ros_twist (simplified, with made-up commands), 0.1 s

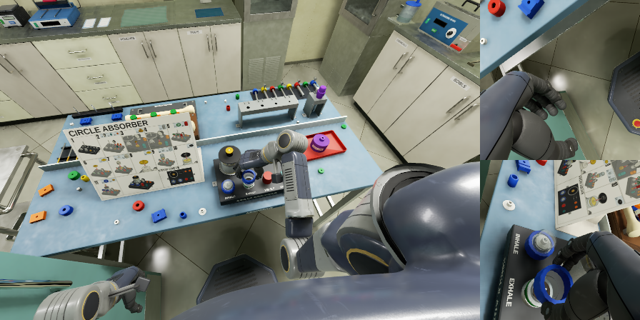R 412 -161 117, 0 0 -100, 49 87 0, 48, tips 15 15 125, 24 78 126, 7 79 125, -10 43 56, -22 42 51. L 157 252 93, -47 0 -88, -88 0 47, 40, tips 15 -19 124, 21 -74 125, 4 -74 126, -12 -75 122, -27 -77 109. Base. Head -18 56. Camera 98 -22 738, 53 -17 -83, -31 -95 0

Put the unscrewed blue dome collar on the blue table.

right_twist: {linear: {x: 0.036, y: 0.152, z: 0.065}, angular: {x: 0.00, y: 0.00, z: 0.00}}
right_gripper: {position: 0.033}
right_thumb: {thumb_x: 0.000, thumb_y: 0.000, thumb_z: 0.000}
right_index: {index_x: 0.000, index_y: 0.000, index_z: 0.000}
right_middle: {middle_x: 0.000, middle_y: 0.000, middle_z: 0.000}
right_ring: {ring_x: 0.000, ring_y: 0.000, ring_z: 0.000}
right_little: {little_x: 0.000, little_y: 0.000, little_z: 0.000}
left_twist: {linear: {x: 0.000, y: 0.000, z: 0.000}, angular: {x: 0.00, y: 0.00, z: 0.00}}
left_gripper: {position: 0.040}
left_thumb: {thumb_x: 0.000, thumb_y: 0.000, thumb_z: 0.000}
left_index: {index_x: 0.000, index_y: 0.000, index_z: 0.000}
left_middle: {middle_x: 0.000, middle_y: 0.000, middle_z: 0.000}
left_ring: {ring_x: 0.000, ring_y: 0.000, ring_z: 0.000}
left_little: {little_x: 0.000, little_y: 0.000, little_z: 0.000}
cmd_vel: {linear: {x: 0.000, y: 0.000}, angular: {z: 0.00}}
head: {pan: 0.00, tilt: 0.00}
